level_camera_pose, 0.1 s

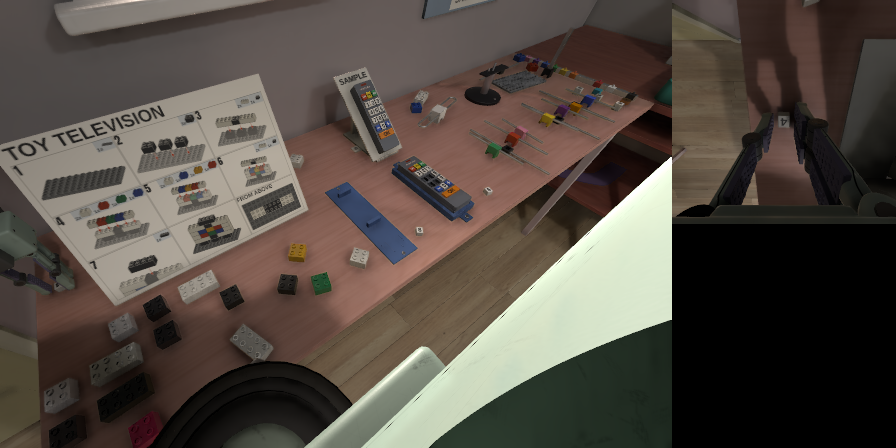R -521 471 246, 0 100 0, 82 0 58, 24. Base. Camera 497, 0 78 63, 100 0 0
R370618312500600500582500558024 B500500500

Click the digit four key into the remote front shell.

R370618311500600500582500558008
